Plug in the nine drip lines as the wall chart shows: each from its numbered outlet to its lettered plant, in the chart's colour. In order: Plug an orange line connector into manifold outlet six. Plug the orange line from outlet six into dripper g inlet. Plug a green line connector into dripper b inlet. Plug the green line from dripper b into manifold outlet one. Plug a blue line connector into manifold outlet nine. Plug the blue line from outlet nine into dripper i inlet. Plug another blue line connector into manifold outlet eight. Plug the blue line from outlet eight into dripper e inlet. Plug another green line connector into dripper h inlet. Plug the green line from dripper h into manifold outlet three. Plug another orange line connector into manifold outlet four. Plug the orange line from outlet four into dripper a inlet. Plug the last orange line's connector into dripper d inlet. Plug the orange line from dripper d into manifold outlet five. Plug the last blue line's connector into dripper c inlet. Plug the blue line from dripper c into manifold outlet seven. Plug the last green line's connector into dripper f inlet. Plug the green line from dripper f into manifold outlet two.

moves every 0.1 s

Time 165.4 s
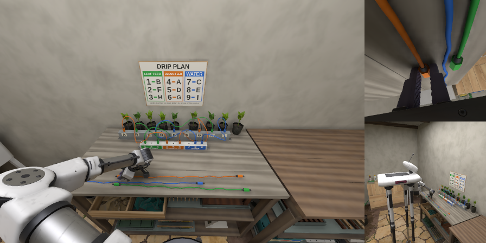C534 R413658339429571499501500400015e418567273 E500534

R503488500
R504484500
R504483500
R504486500
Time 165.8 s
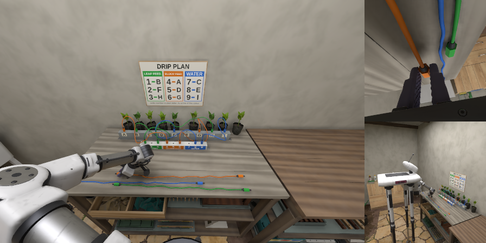C534 R414651339429571499501500400015e419564272 E500534

R503490500
hold
hold
hold
hold
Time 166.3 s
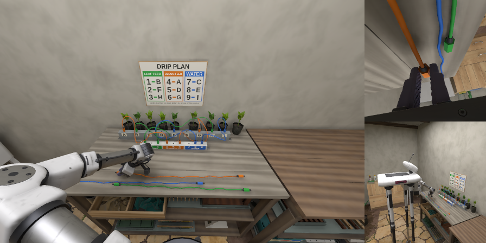C534 R415650339429571499501500400015e419562272 E500534

R500487500
R500472501501500499500
R504457504504496495500e498486482
R509449509509491491500e496492480
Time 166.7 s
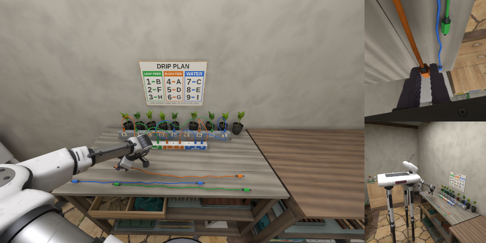C534 R416636340433574500505504400015e419557267 E500534

R518452519513485486500
R527460529517482483500
R532469536518481481500
R532475538518481481500e503508516
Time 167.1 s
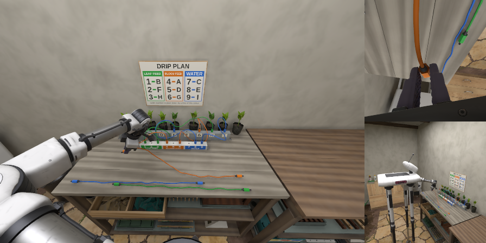C534 R428619353454588505535523409015e419558267 E500534

R531480539519481481500e503509516
R530483541520481481500e503513517
R528486543519481480500e503516517
R526488544519481480500e503517516
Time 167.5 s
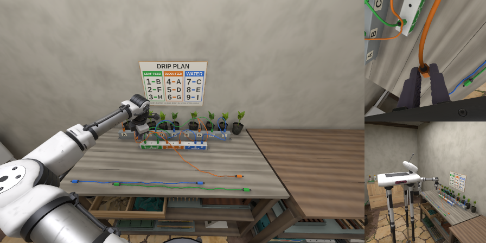C534 R440612371477595521566532432015e420563275 E500534

R525490545519481481500e503518515
R525491547520481481500e504518516
R524492549520481481500e505519516
R523494551520481481500e507520518
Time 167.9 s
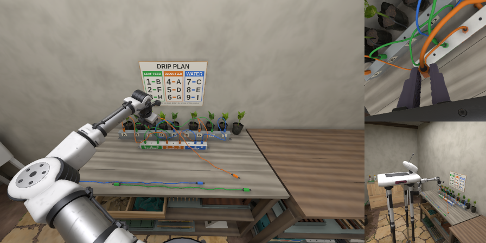C534 R450608392493590544590524464015e422571283 E500534

R523499553520481481500e509526521
R523508552519481481500e510529520
R519527545519482482500
R513543534517485484500
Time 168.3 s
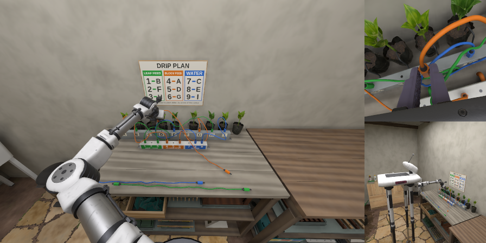C534 R458615412501575566600503495015e426582291 E500534

R507548520511491490500e502541499
R503546509e502526498
R501535503
R500523501
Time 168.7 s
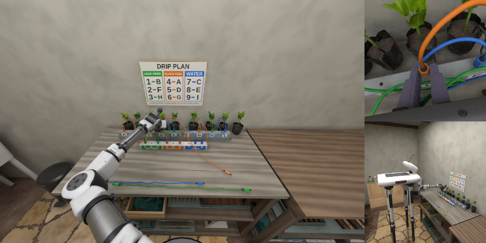C534 R459632416501571571600498500015e427596291 E500534

R500511500
hold
hold
hold
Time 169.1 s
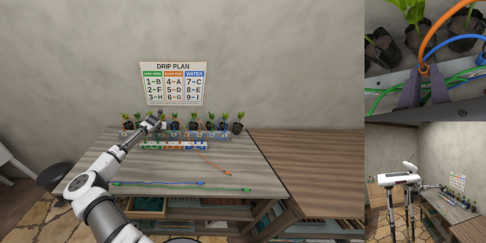C534 R459634416501571571600498500015e428598291 E500534

hold
hold
hold
hold
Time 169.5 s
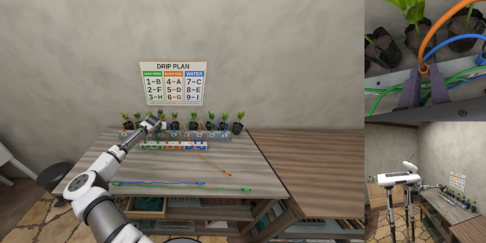C534 R459634416501571571600498500015e428598291 E500534

hold
hold
R500501503
R499503505501500500500
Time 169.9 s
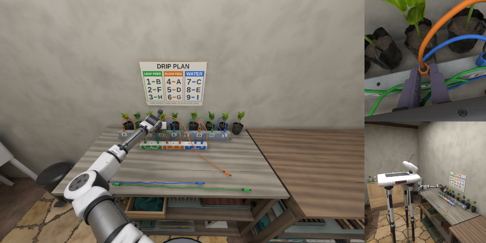C534 R459634417501571571600498500015e428598291 E500534

R500504504
R500506501
R500509500
R499511500
